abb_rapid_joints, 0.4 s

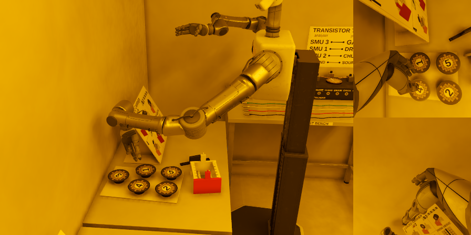R joints -8 90 22 131 -115 15 -61, 502 -245 1419, 37 93 -8, 93 -37 4, 104, tips 9 -10 133, 25 112 135, 7 113 135, -11 113 131. L joints 45 47 -31 60 -118 96 136, 610 398 989, -44 45 -77, -42 66 62, 31, tips 15 -27 135, 26 -74 135, 7 -74 135, -11 -43 72. Torso joints 890. Base. Camera 155 1704 1859, 19 -88 -44, -98 -20 -1
T_ROB_R: MoveAbsJ [-8.0,89.9,21.8,131.1,-115.0,15.0,-60.8], vmax, fine, tool0;
T_ROB_R: g_MoveTo 103.7;
T_ROB_R: Set_thumb [8.8,-10.0,133.1];
T_ROB_R: Set_index [24.9,112.2,134.9];
T_ROB_R: Set_middle [6.5,112.7,135.3];
T_ROB_R: Set_ring [-11.4,113.1,131.3];
T_ROB_L: MoveAbsJ [44.5,47.2,-30.8,60.1,-118.3,96.1,135.7], vmax, fine, tool0;
T_ROB_L: g_MoveTo 30.7;
T_ROB_L: Set_thumb [14.7,-27.3,134.6];
T_ROB_L: Set_index [25.7,-74.1,135.4];
T_ROB_L: Set_middle [6.6,-74.2,135.5];
T_ROB_L: Set_ring [-10.9,-43.4,71.7];
Set_torso [889.8];
Set_base [0.0,0.0,0.0];

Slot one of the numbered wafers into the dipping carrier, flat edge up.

T_ROB_R: MoveAbsJ [-8.0,89.7,21.6,131.1,-115.2,15.0,-60.9], vmax, fine, tool0;
T_ROB_L: MoveAbsJ [43.2,41.4,-26.8,60.8,-126.3,91.5,154.2], vmax, fine, tool0;
T_ROB_L: g_MoveTo 31.2;
T_ROB_L: Set_thumb [14.8,-27.3,134.6];
T_ROB_L: Set_index [25.8,-74.3,135.5];
T_ROB_L: Set_middle [7.4,-74.0,135.2];
T_ROB_L: Set_ring [-10.9,-42.9,71.3];
Set_torso [891.2];
Set_base [-0.1,0.1,0.0];
